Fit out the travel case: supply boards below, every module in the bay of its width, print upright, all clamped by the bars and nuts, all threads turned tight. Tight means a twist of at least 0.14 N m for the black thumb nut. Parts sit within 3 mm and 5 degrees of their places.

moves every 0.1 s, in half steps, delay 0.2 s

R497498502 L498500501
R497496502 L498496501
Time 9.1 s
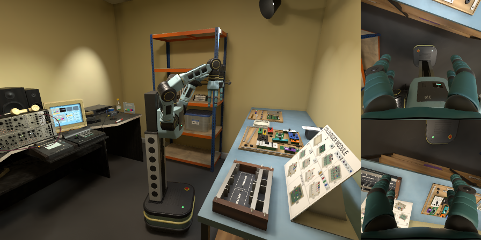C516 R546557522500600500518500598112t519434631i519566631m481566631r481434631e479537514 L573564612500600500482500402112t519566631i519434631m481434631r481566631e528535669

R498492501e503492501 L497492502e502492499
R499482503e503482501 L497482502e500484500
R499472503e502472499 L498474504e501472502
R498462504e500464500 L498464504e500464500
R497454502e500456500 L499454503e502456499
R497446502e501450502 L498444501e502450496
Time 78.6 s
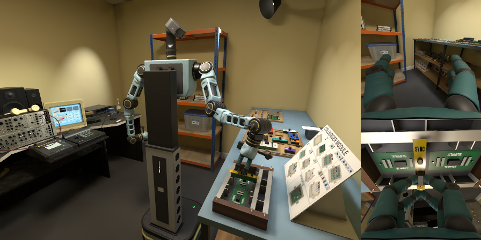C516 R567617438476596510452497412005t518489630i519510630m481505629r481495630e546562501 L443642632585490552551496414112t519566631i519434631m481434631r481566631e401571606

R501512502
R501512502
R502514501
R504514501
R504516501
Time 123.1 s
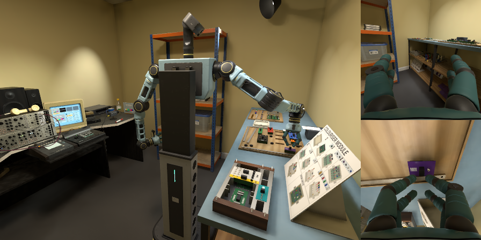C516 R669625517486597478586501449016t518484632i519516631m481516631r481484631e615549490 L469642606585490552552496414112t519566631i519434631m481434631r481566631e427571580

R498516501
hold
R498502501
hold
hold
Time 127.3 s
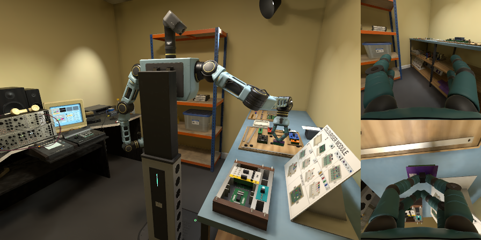C516 R645611508486596477586500449005t518492630i519514631m481505630r481495630e591544476 L445642597585491552552496415112t519566631i519434631m481434631r481566631e402571570

hold
hold
hold
hold
hold
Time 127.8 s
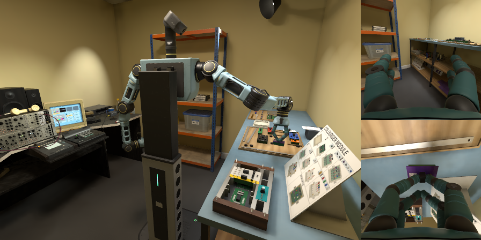C516 R644610508487596477586500449005t519492630i519514631m481505630r481495630e591544476 L444642596585490552552496415112t519566631i519434631m481434631r481566631e402571570

hold
hold
R482494480500508500500
R467492455500518500500
R444488422500530500500
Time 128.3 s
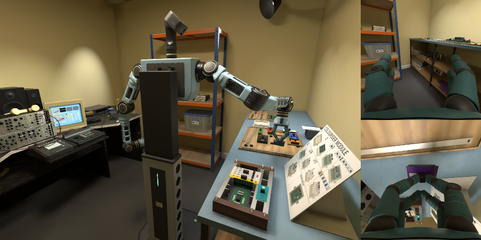C516 R644610507486596478586500448005t519492630i519514631m481505630r481495630e590544475 L444642596585490552552496415112t519566631i519434631m481434631r481566631e402571570

R427484398500540500500
R416480380498546499500
R409480371498550499500
R408482367498552501500e386500439
R408484367496552501500e386492448
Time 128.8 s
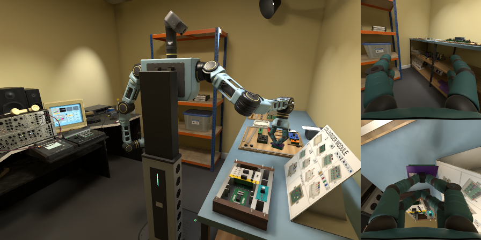C516 R627606484481597484565500424005t519492630i519514631m481505630r481495630e571547462 L444642596585490552552496415112t519566631i519434631m481434631r481566631e402571570

R408486367496552501500e389488457
R409488369496552501500e392488469
R407490370499552502500t499520489i501465478e399486478
R409494369499552502500
R409496371498552501500e415502500
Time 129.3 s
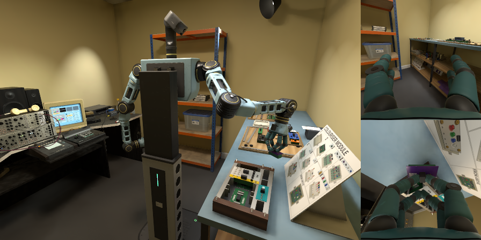C516 R610604459477597490536499407005t519492630i519514631m481505630r481495630e547545453 L444642596585490552552496415112t519566631i519434631m481434631r481566631e402571570

R411500371498552501500e427508507
R412504373496552501500
R412508373497552503500
R414512372496552501500
R416514372498550501500e485500504
